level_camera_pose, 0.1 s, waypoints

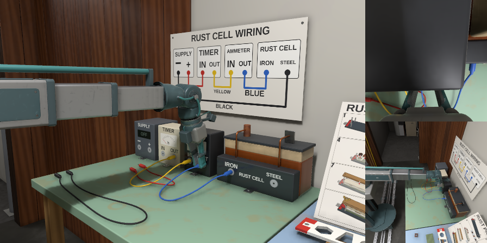R 53 288 932, 19 96 20, 72 0 -69, 11. Camera 1141, 0 16 99, 100 0 0
R513572483519596520572500431011

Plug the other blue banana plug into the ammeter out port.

R513572482519596520572500431024
